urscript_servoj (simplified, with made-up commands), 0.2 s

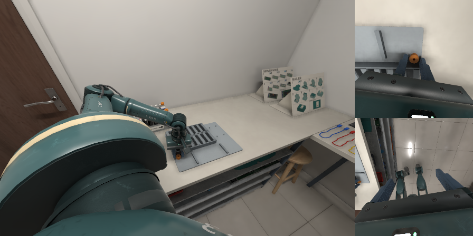R joints 114 37 -90 107 -68 98 -108, 397 -124 313, 0 0 -100, 0 -100 0, 110. L joints 40 87 -65 124 -107 71 -78, 306 372 34, 0 0 -100, -88 47 0, 31. Torso joints 395. Base. Head 54 36. Camera 81 71 538, 48 65 -59, 81 -59 0
right: servoj([1.9821, 0.6459, -1.5728, 1.8752, -1.1814, 1.7030, -1.8866])
right: rq_move(0)
left: servoj([0.6933, 1.5119, -1.1425, 2.1691, -1.8720, 1.2357, -1.3636])
left: rq_move(182)
set_torso([0.395])
set_base([0.000, 0.000, 0.0000])
set_head([0.9415, 0.6283])

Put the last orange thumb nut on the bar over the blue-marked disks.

left: servoj([0.6791, 1.5010, -1.1529, 2.1622, -1.8968, 1.2192, -1.3547])
left: rq_move(254)
set_head([0.9395, 0.6285])
